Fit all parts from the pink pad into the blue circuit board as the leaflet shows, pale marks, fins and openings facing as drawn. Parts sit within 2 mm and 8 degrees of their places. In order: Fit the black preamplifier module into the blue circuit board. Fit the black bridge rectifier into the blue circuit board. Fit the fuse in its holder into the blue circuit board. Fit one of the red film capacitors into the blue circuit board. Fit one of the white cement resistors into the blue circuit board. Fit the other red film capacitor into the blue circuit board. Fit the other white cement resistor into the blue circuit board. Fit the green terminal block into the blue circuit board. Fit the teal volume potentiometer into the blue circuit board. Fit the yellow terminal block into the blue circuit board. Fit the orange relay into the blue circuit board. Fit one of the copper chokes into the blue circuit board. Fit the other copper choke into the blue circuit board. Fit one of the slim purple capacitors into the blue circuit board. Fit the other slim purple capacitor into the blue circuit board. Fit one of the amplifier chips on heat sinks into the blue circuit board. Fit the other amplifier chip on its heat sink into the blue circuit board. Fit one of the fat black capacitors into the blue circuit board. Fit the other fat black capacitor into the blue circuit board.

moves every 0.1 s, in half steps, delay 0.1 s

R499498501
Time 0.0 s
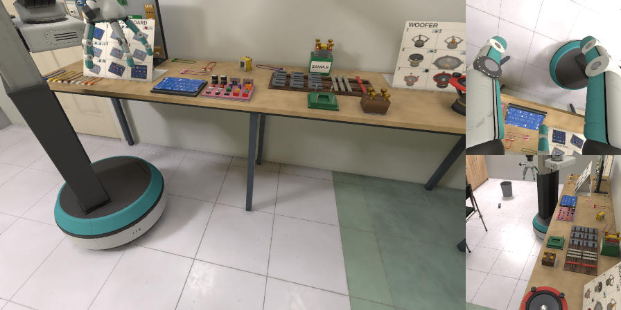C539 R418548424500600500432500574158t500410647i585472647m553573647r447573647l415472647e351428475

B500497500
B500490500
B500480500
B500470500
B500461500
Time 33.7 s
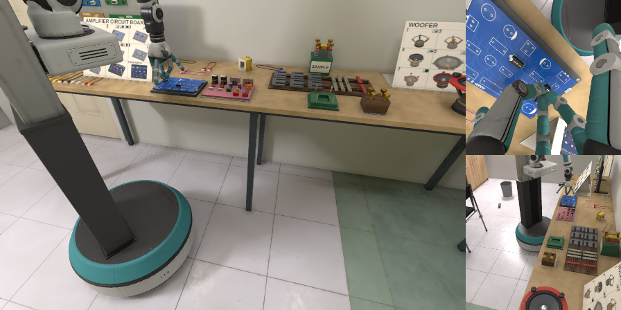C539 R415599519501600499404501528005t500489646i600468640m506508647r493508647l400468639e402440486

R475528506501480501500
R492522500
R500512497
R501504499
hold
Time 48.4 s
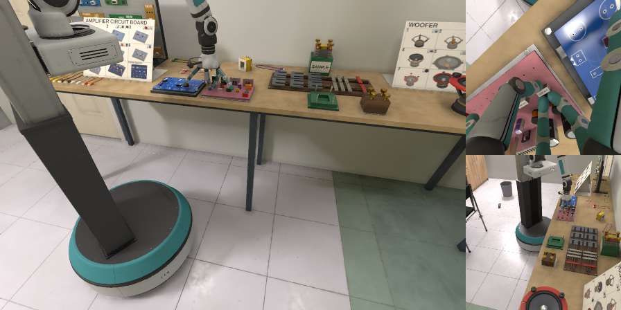C539 R475607510500600500523500597012t500486647i612464629m508511647r491512647l388464629e435456479

Rm497496500r503496500
R499500499t500503497i500500501m499498498r502498498
Rt500506496i498501502m498496497r503496497l502501502
Ri495501504m498497497l504501504
Ri494502505r502497498l505501504
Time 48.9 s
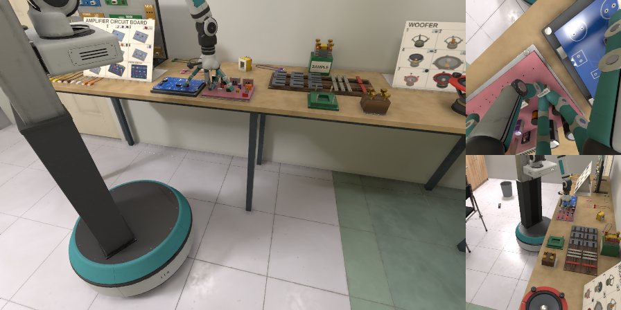C539 R475608510500600500523500597009t500488647i610464631m507510647r493510647l389464630e435456479

Rt500505498i494502505l506502505
R500494497i495502504l506502505
R500488497i494502504l506502504
R499480499t500505497i494502504r502496497l506502504
R499474499l506502504
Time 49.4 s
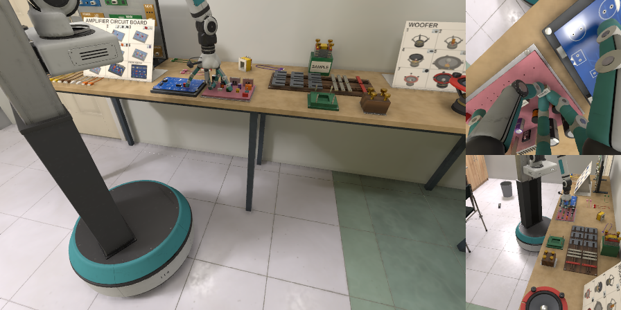C539 R475605510500600500523500597009t500488647i601467638m507511646r493511647l399467638e434455479

R492468503
R475466509i497501502r502496498l503501502
R450472521
R425486533
R422500536
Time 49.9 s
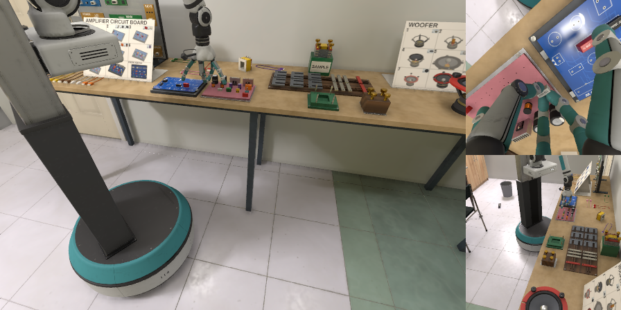C539 R465599515500600500523500597009t500488647i598468640m507511646r492511647l402468640e426449480

R433508530
R458512518
R480516506
R496516499
hold
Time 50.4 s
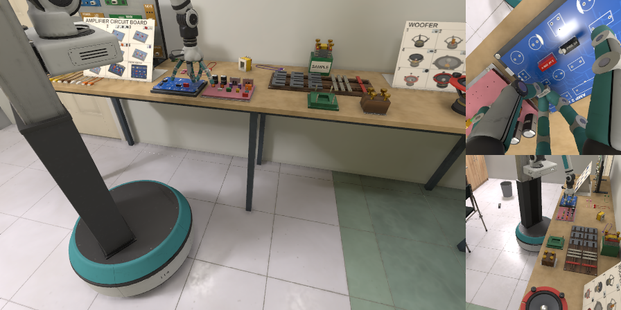C539 R455603520500600500523500597009t500488647i598468640m507511646r492511647l402468640e423450485

R500502497
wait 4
R498500496
R498504496
R498506496
R499504499
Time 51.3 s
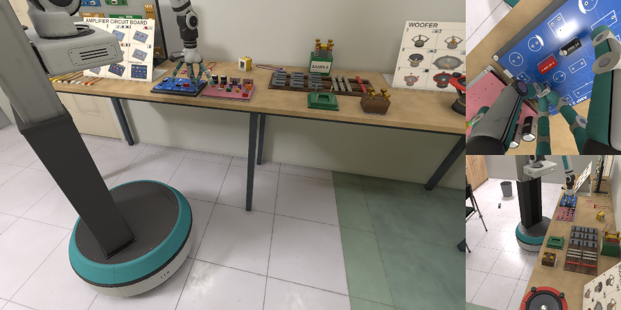C539 R454604519500600500523500597009t500488647i598468640m507511646r492511647l402468640e424451485

R499502499
Rt500504498m499496498
hold
hold
R500500497t500502499m499498499r501498499
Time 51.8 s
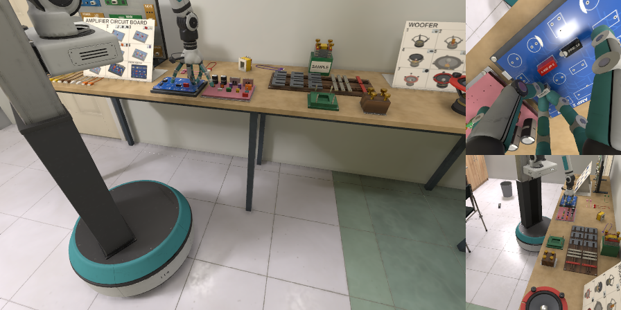C539 R454605519500600500523500597009t500488647i598468640m507510646r493510647l402468640e424451485

R500502497t500501500m499500500r500501500
R500502497t500499500m500501500
Rm501501500r499501500
Rm501501500r499501500
Rt500499500m501501500
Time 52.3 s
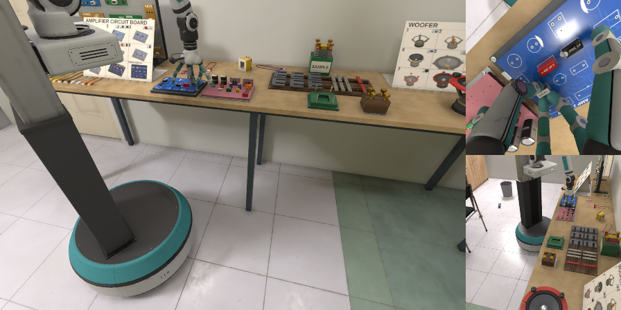C539 R454605519500600500523500597012t500487647i598468640m508512647r492512647l402468640e424451486

Rt500498500m502502500r499501500
Rm501501500
Ri505498497l495498497
Ri509497494l491497494
R501492499i510497493l490497493
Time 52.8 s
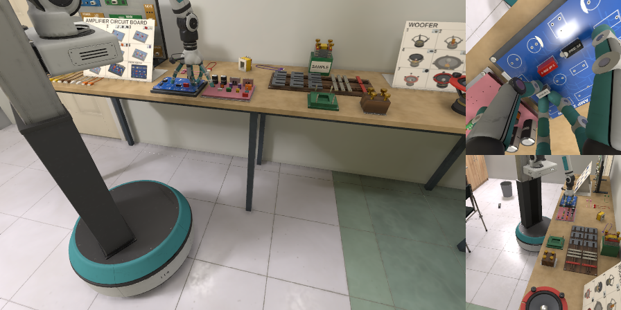C539 R454605519500600500523500597015t500485647i602467638m509513647r491513647l398467638e424451486

R501486499i509497493l491497493
R501480496i507498494l493498494
R505474494
R524472487
R546474477t500499500m501500500
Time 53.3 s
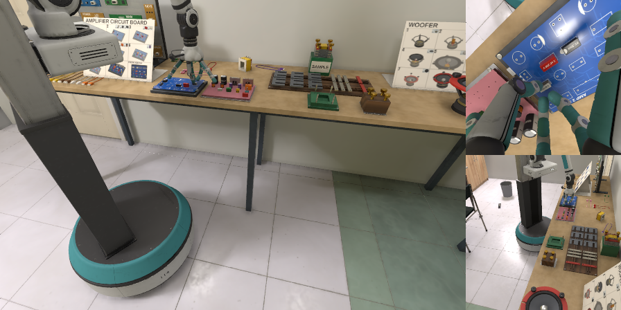C539 R458599518500600500523500597015t500485647i612464630m509513647r491513647l388464630e423448482

R574484463
R595494452l499500499
R609498446
R614498446
R616498444
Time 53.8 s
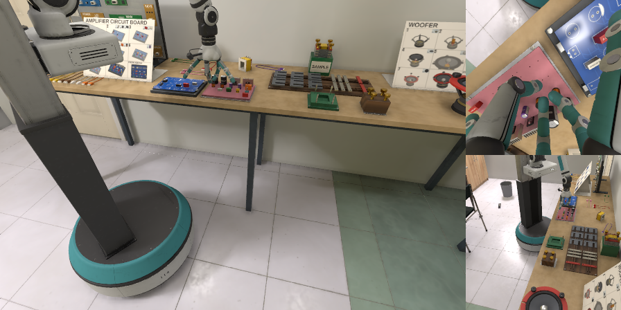C539 R485598505499600500523500597016t500484647i612464630m510513647r491513647l387464629e434451474

R616498444
R612498446
R603500449
R581504458
R559510470
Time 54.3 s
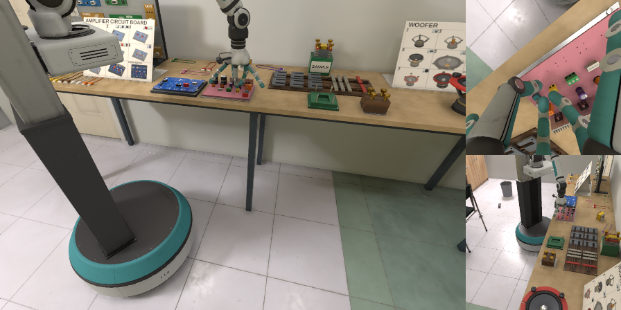C539 R510599493499600500523500597016t500484647i612464630m510513647r491513647l387464629e447461466

R532516484
R513516493
R501510499
hold
R499500499
